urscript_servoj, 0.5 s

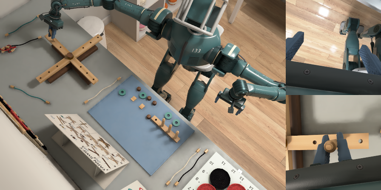R joints 111 87 -108 45 -71 71 136, 397 -756 939, 50 -1 -87, -2 -100 0, 15. L joints 125 91 -90 135 -63 114 -130, 248 343 1030, -1 0 -100, 0 -100 0, 110. Torso joints 323. Base. Camera 1019 303 2370, -38 -23 -89, -57 82 3
servoj([1.9393, 1.5206, -1.8826, 0.7889, -1.2446, 1.2349, 2.3800]) # right
rq_move(220) # right
servoj([2.1868, 1.5833, -1.5768, 2.3587, -1.1044, 1.9958, -2.2622]) # left
rq_move(0) # left
set_torso([0.323])
set_base([0.000, 0.000, 0.0000])

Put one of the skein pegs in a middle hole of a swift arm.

servoj([1.8924, 1.5276, -1.9026, 0.7983, -1.1953, 1.1830, 2.3644]) # right
rq_move(237) # right
set_base([0.000, 0.000, 0.0001])
